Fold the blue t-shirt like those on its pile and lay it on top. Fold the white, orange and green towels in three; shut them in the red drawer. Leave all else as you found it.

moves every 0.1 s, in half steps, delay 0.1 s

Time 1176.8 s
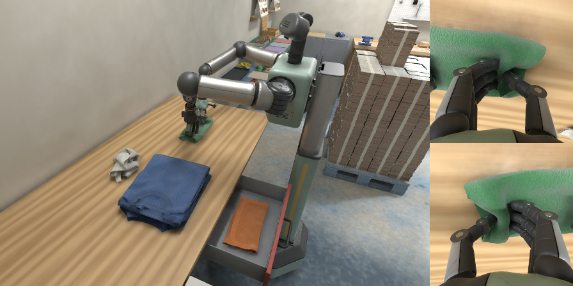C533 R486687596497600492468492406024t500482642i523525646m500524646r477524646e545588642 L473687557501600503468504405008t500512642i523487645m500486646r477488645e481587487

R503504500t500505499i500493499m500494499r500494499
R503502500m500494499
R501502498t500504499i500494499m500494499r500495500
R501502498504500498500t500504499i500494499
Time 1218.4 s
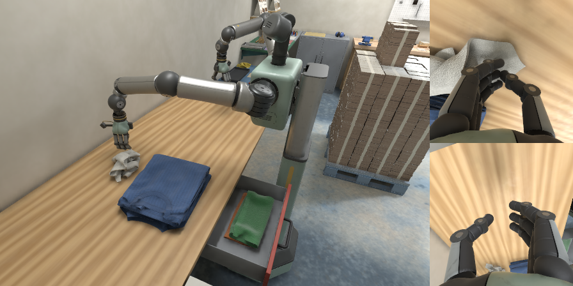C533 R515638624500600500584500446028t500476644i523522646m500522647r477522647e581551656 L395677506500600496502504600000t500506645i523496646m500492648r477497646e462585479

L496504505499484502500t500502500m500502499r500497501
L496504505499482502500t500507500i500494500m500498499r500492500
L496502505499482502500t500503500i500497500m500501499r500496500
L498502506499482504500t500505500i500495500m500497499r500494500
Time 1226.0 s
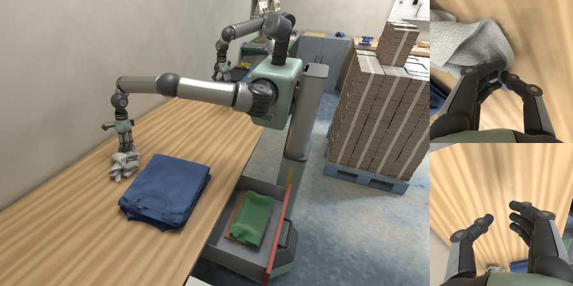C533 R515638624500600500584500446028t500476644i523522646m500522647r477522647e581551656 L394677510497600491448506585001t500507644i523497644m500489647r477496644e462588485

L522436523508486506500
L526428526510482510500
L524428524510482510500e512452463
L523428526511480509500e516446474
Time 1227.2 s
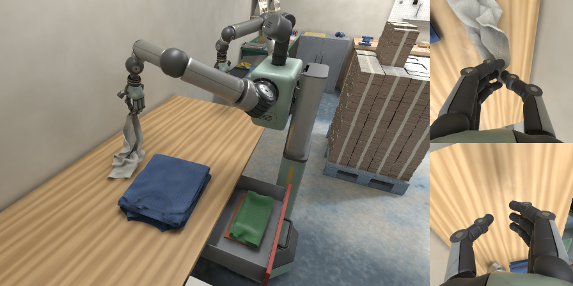C533 R515638624500600500584500446028t500476644i523522646m500522647r477522647e581551656 L406636525480598508416479550001t500507644i523497644m500488647r477496644e470560465

L522454515513470503500e513476493
L521454512513468503500e518472494
L523454513512468502500
L523454513510468503500
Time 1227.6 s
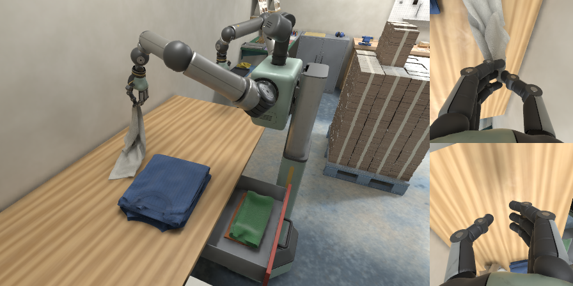C533 R515638624500600500584500446028t500476644i523522646m500522647r477522647e581551656 L411626529476596512407474527001t500507644i523497644m500488647r477496644e474554463

L521456512512470504500e514480496
L521456512513468503500e520472498
L522456510513468503500e517476501
L522456510512470502500t500490496e517476504
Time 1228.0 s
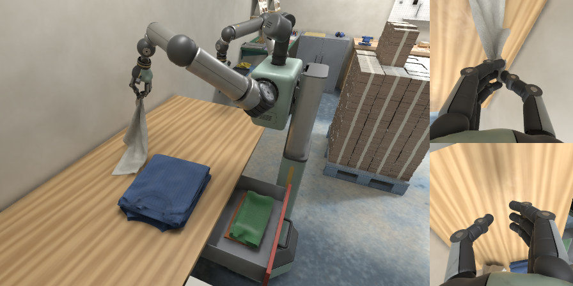C533 R515638624500600500584500446028t500476644i523522646m500522647r477522647e581551656 L415617532471595514405470501001t500506643i523497644m500488647r477496644e478549461

L520454511512470502500e521472506
L520454511513468503500e517476504
L520454511514468501500i500501499m500512496e513482503
L518452509516470500500t500490495r500501500e517480504
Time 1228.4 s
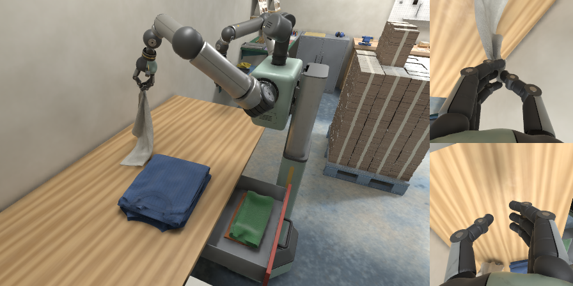C533 R515638624500600500584500446028t500476644i523522646m500522647r477522647e581551656 L419607535465593515408470476000t500506644i523497644m500488648r477496644e482543461

L518454507515472497500e522476505
L519454508515470497500i500501500e519480505
L518452509516470500500e513484506
L518452509516470500500e518480507
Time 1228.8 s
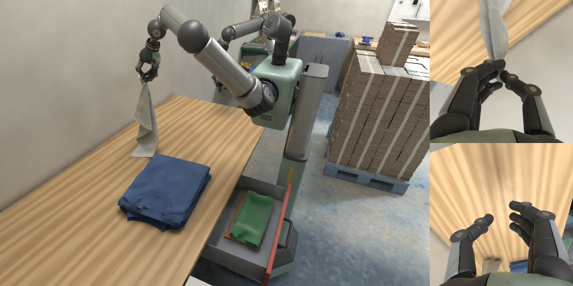C533 R515638624500600500584500446028t500476644i523522646m500522647r477522647e581551656 L423597537463591518416475452000t500506644i523498644m500487648r477497644e487538461

L519452508515470497500e523476506
L519452508515470497500e521480506
L518452507517470498500e518484507
L516454505516470500500e521482509
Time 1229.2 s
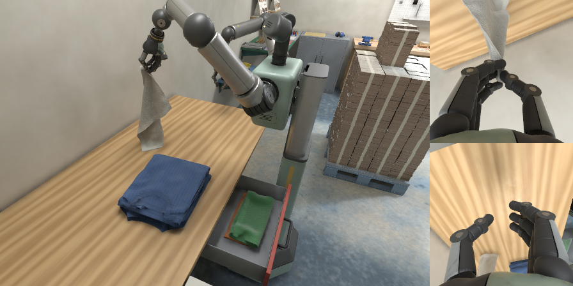C533 R515638624500600500584500446028t500476644i523522646m500522647r477522647e581551656 L426586539460589520429484431000t500505644i523498644m500487648r477497644e492534461

L518452507516470500500e527476511
L518454507514472498500e523478513
L518452507515470497500e516486512
L516452505517470498500e516488512
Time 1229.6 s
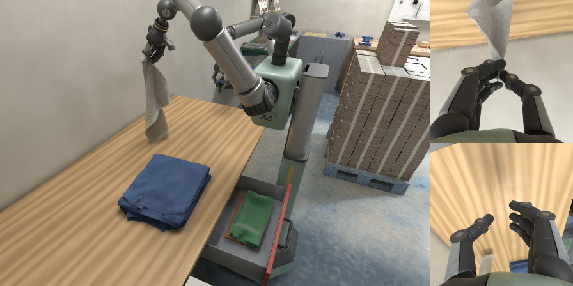C533 R515638624500600500584500446028t500476644i523522646m500522647r477522647e581550656 L430576541456587521447493416000t500505644i523498644m500487648r477497644e497529463

L517454504516470500500e523482513
L517454504516470500500e530478517
L516456502514472498500e526482518
L510472500508484499500
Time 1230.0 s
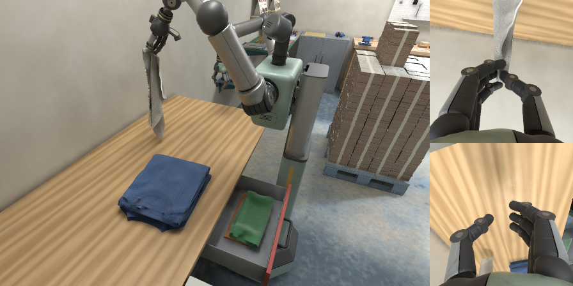C533 R515638624500600500584500446028t500476644i523522646m500522647r477522647e581551656 L433566543452585521468505406000t500505644i523498644m500487648r477497644e503525465

hold
hold
hold
hold
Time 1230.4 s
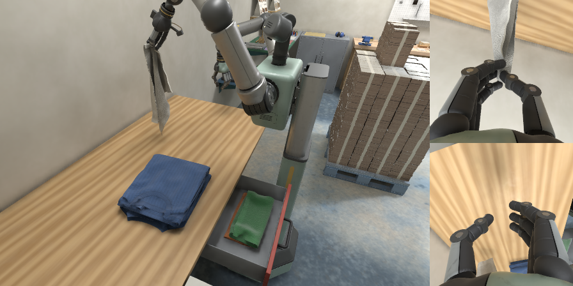C533 R515638624500600500584500446028t500476644i523522646m500522647r477522647e581551656 L434563543451585521475509404000t500505644i523498644m500487648r477497644e504524466

hold
hold
L500498497
hold
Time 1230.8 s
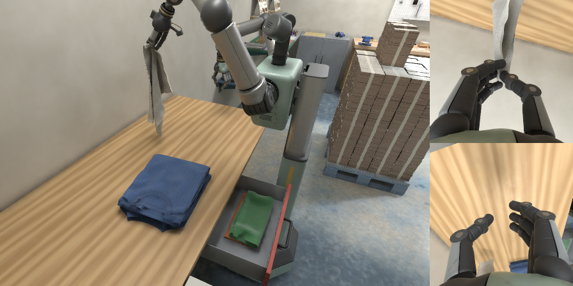C533 R515638624500600500584500446028t500476644i523522646m500522647r477522647e581551656 L434563543451585521474509404000t500505644i523498644m500487648r477497644e504524466

hold
hold
hold
hold
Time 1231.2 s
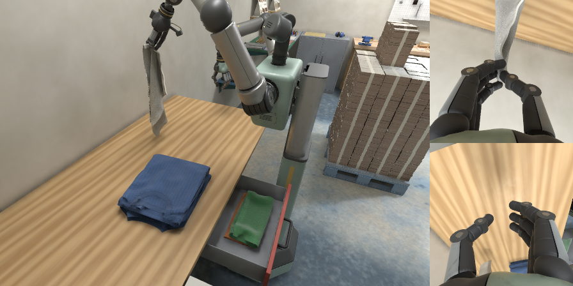C533 R515638624500600500584500446028t500476644i523522646m500522647r477522647e581551656 L434563543451585521474509404000t500505644i523498644m500487648r477497644e504524466

hold
hold
hold
hold
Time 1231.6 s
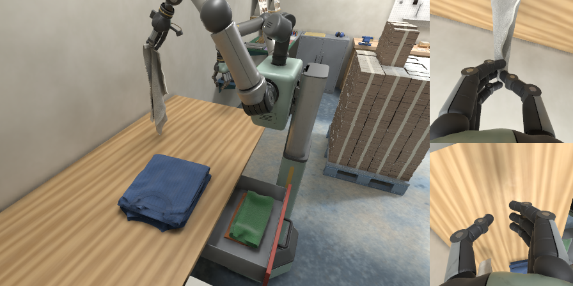C533 R515638624500600500584500446028t500476644i523522646m500522647r477522647e581551656 L434563543451585521474509404000t500505644i523498644m500487648r477497644e504524466

hold
hold
hold
hold
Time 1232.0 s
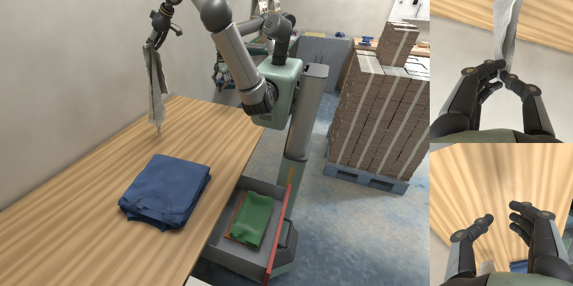C533 R515638624500600500584500446028t500476644i523522646m500522647r477522647e581551656 L434563543451585521474509404000t500505644i523498644m500487648r477497644e504524466

hold
hold
hold
hold
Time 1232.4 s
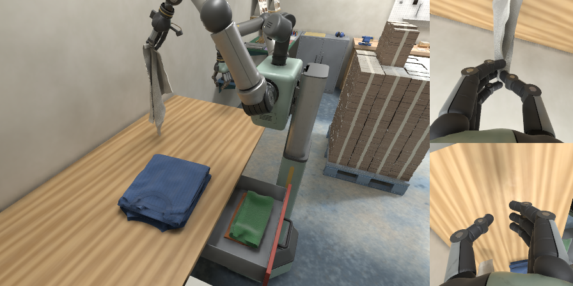C533 R515638624500600500584500446028t500476644i523522646m500522647r477522647e581551656 L434563543451585521474509404000t500505644i523498644m500487648r477497644e504524466

hold
hold
hold
hold
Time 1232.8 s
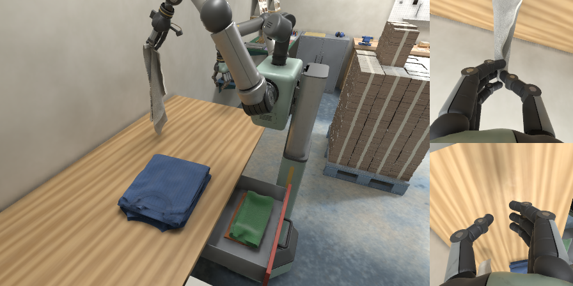C533 R515638624500600500584500446028t500476644i523522646m500522647r477522647e581551656 L434563543451585521474509404000t500505644i523498644m500487648r477497644e504524466

hold
hold
hold
hold
